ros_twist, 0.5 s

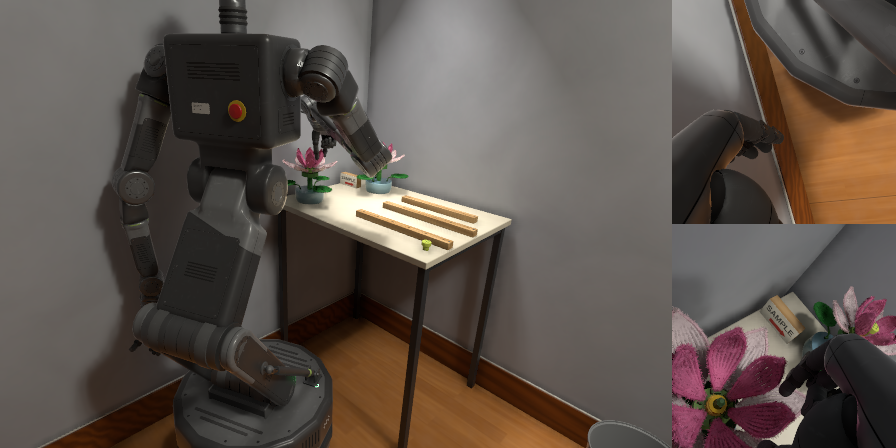R 464 -25 944, 1 3 -100, 100 -8 1, 26, tips 14 18 124, 15 75 126, 7 44 69, -10 41 60, -22 40 54. L -154 289 415, -67 10 -74, -74 -3 67, 96, tips 15 12 123, 21 -106 124, 4 -106 125, -13 -107 122, -28 -104 102. Base. Camera -910 -615 1256, 87 33 -36, 37 -93 3

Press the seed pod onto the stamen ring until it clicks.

right_twist: {linear: {x: -0.014, y: -0.038, z: 0.089}, angular: {x: 0.00, y: 0.01, z: 0.01}}
right_gripper: {position: 0.026}
right_thumb: {thumb_x: 0.000, thumb_y: 0.000, thumb_z: 0.000}
right_index: {index_x: 0.000, index_y: 0.000, index_z: 0.000}
right_middle: {middle_x: -0.002, middle_y: -0.001, middle_z: 0.007}
right_ring: {ring_x: 0.000, ring_y: -0.002, ring_z: 0.009}
right_little: {little_x: 0.001, little_y: 0.000, little_z: 0.009}
left_twist: {linear: {x: 0.000, y: 0.000, z: 0.000}, angular: {x: 0.00, y: 0.00, z: 0.00}}
left_gripper: {position: 0.096}
left_thumb: {thumb_x: 0.000, thumb_y: 0.000, thumb_z: 0.000}
left_index: {index_x: 0.000, index_y: 0.000, index_z: 0.000}
left_middle: {middle_x: 0.000, middle_y: 0.000, middle_z: 0.000}
left_ring: {ring_x: 0.000, ring_y: 0.000, ring_z: 0.000}
left_little: {little_x: 0.000, little_y: 0.000, little_z: 0.000}
cmd_vel: {linear: {x: 0.000, y: 0.000}, angular: {z: 0.000}}
